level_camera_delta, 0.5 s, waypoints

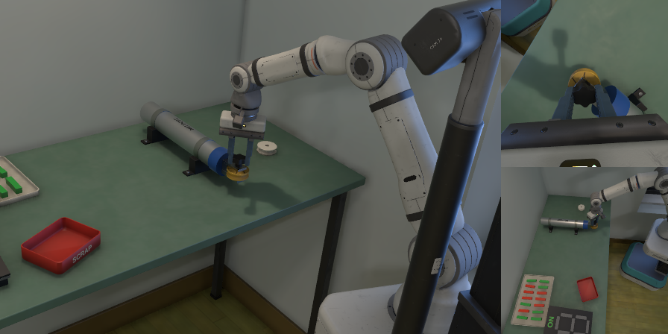R 50 803 1498, -1 100 0, -100 -1 8, 32. Camera 900, 5 48 88, 100 -10 0

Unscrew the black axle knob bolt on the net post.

R500498500499437500512
